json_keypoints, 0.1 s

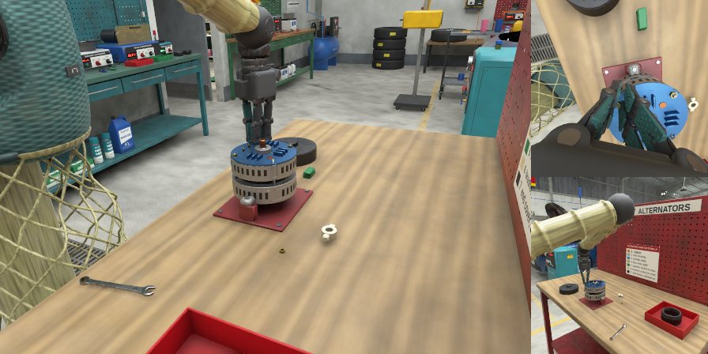R 701 -136 149, 0 0 -100, 66 -75 0, 9. Camera 802 -954 424, -10 90 -42, 100 9 -4
{"arm": {"points": [701.5, -135.9, 269.3, 691.6, -125.0, 149.3, 711.1, -147.0, 149.3]}}

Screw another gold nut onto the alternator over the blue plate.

{"arm": {"points": [698.0, -134.5, 269.0, 679.5, -122.0, 149.1, 716.1, -147.1, 149.0]}}
